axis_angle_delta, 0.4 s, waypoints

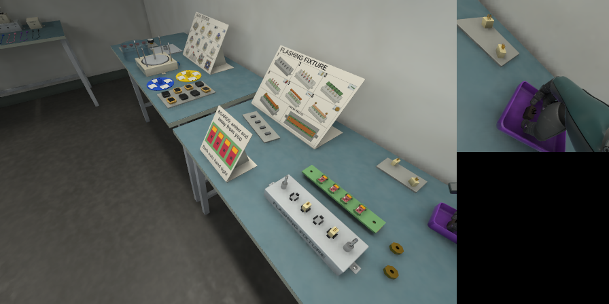R 658 -438 25, 0 -1 -100, 93 -36 0, 18, tips 16 24 124, 15 70 125, 7 43 66, -10 41 59, -22 40 53. Base. Camera 126 31 595, 63 31 -71, 44 -90 0

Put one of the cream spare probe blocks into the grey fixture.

position: 0.0 0.1 1.5; gripper: 1.9; thumb: -0.1 0.0 0.0; index: 0.0 0.0 0.0; middle: -0.1 0.0 0.8; ring: 0.0 -0.1 0.6; little: 0.0 -0.1 0.4
base: 0.0 0.0 0.0
